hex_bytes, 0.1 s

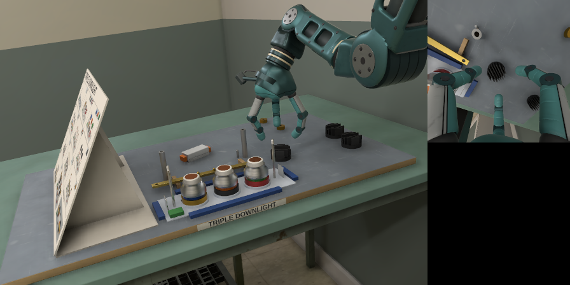R 119 308 844, 2 99 11, 92 -6 39, 71, tips 0 -44 152, 38 22 153, -38 22 152. Base. Camera 1219, -4 36 93, 99 11 0

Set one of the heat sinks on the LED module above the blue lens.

7EC7FF8098297A186F842800800800800800800800800800800800800
